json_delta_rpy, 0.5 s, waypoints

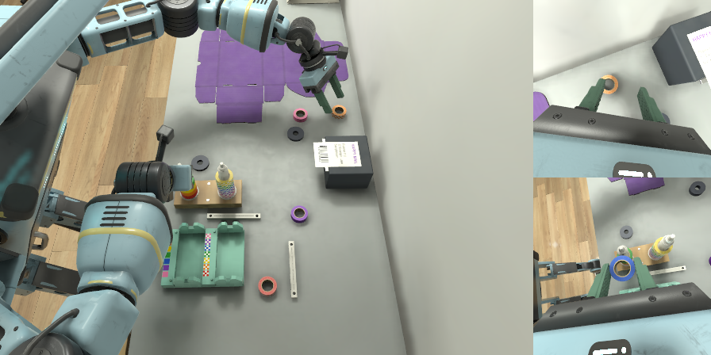R 373 8 177, -1 58 -82, 100 1 0, 41. L 762 307 69, 47 -32 -82, -57 -82 0, 58. Base. Camera 574 -431 882, 0 52 -85, 100 -1 -1

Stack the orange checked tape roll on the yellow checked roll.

{"right": {"position": {"x": 0.2, "y": -0.1, "z": 0.1}, "grip": 0.33}, "left": {"position": {"x": 24.2, "y": 18.0, "z": -9.2}, "rotation": {"roll": 0.3, "pitch": -0.2, "yaw": 5.1}}, "base": {"forward": 0.2, "left": 0.0, "turn_left": 0.0}}
